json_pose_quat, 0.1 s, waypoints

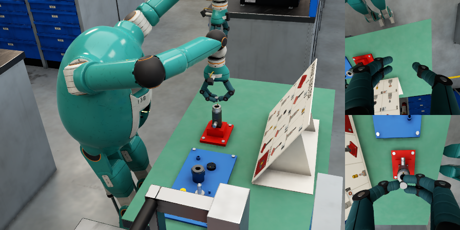R 455 -45 1057, 1 -2 -100, -100 -2 -1, 6, tips 0 -13 129, 12 10 131, -12 10 130. L 394 232 1155, 0 -1 -100, 25 97 -1, 42, tips 0 30 146, 12 -29 147, -12 -30 147. Base. Camera 787 -1260 1849, -32 76 -56, 94 34 -7
{"right": {"position": [0.455, -0.045, 1.057], "rotation": [0.001, 0.715, -0.699, 0.010], "gripper": 0.006, "thumb": [0.000, -0.013, 0.129], "index": [0.012, 0.010, 0.131], "middle": [-0.012, 0.010, 0.130]}, "left": {"position": [0.394, 0.232, 1.155], "rotation": [0.001, 0.128, 0.992, -0.003], "gripper": 0.042, "thumb": [0.000, 0.030, 0.146], "index": [0.012, -0.029, 0.147], "middle": [-0.012, -0.030, 0.147]}, "base": [0.000, 0.000, 0.000]}

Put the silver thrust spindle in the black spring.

{"right": {"position": [0.454, -0.043, 1.038], "rotation": [0.001, 0.715, -0.699, 0.009], "gripper": 0.002, "thumb": [0.000, -0.011, 0.128], "index": [0.012, 0.008, 0.130], "middle": [-0.012, 0.008, 0.129]}, "left": {"position": [0.393, 0.232, 1.155], "index": [0.012, -0.028, 0.147]}}
